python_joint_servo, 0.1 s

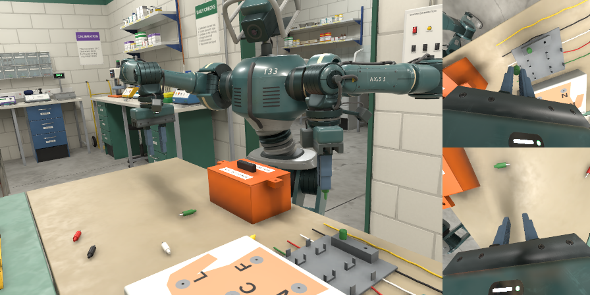R joints 107 31 -101 94 -75 88 -8, 475 -121 169, -1 -1 -100, 94 -35 -1, 26. L joints 95 65 -90 100 92 -94 -24, 458 349 137, 1 1 -100, 85 52 2, 13. Torso joints 383. Base. Camera 1104 567 383, -78 -58 -24, -58 81 -7
right.servo_j([1.869, 0.544, -1.758, 1.637, -1.311, 1.536, -0.147])
right.gripper.move(0.026)
left.servo_j([1.660, 1.132, -1.571, 1.739, 1.606, -1.642, -0.415])
left.gripper.move(0.013)
torso.move(0.383)
base.move(0.000, 0.000, 0.000)

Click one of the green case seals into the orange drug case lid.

right.servo_j([1.879, 0.542, -1.775, 1.637, -1.304, 1.523, -0.150])
left.servo_j([1.677, 1.081, -1.547, 1.847, 1.643, -1.669, -0.120])
left.gripper.move(0.000)
torso.move(0.385)
